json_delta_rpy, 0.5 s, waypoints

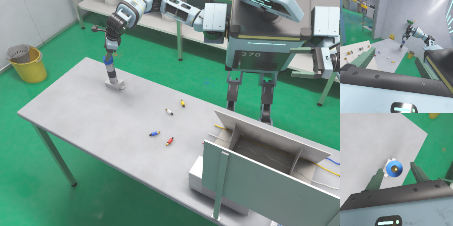R 234 -768 226, -12 -47 -88, -91 -31 29, 74. L 430 70 381, -1 -100 -7, -99 0 14, 110. Camera 1354 -200 1073, -66 -16 -74, -17 98 -6

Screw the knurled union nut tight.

{"right": {"position": {"x": 0.8, "y": 0.9, "z": 8.6}, "rotation": {"roll": 22.3, "pitch": 9.3, "yaw": 56.7}}, "left": {"position": {"x": -0.1, "y": -0.1, "z": 0.3}}}
